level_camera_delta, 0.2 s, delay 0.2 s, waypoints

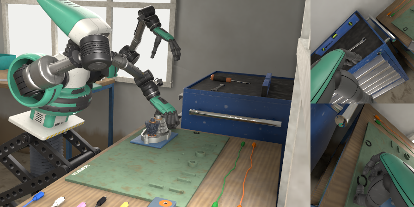R 63 418 1334, 0 100 0, 86 0 -50, 13, tips 17 26 106, 18 65 107, 7 44 74, -10 40 66, -22 39 59. L 49 156 1608, 0 100 0, -92 0 39, 96, tips 15 12 123, 21 -106 124, 4 -106 125, -13 -107 122, -28 -104 102. Base. Camera 422, 1 23 97, 100 -5 0

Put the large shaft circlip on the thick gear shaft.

R499500501500499501487t500504499i500496499m500500498r500500498l501501497 L500500500 B500500500
